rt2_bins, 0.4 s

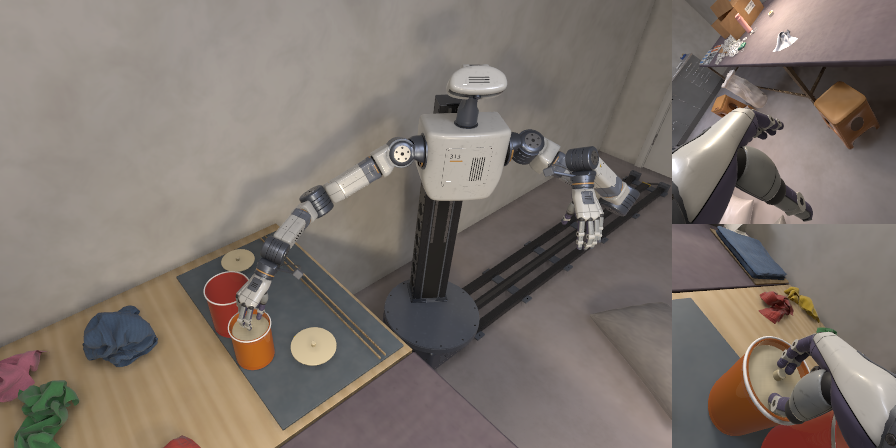R 561 -722 155, 12 -14 -98, 81 -56 18, 34, tips 15 26 124, 23 77 125, 8 74 124, -10 41 65, -22 39 58. L 440 250 342, 0 0 -100, -100 0 0, 96, tips 15 12 123, 21 -106 124, 4 -106 125, -13 -107 122, -28 -104 102. Base. Camera 1499 -494 1253, -78 2 -62, 4 100 -2

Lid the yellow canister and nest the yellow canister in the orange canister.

0 125 129 145 128 128 128 255 131 151 120 127 115 125 126 120 126 128 128 124 128 128 126 128 128 128 128 128 128 0 128 128 128 128 128 128 128 128 128 128 128 128 128 128 128 128 128 128
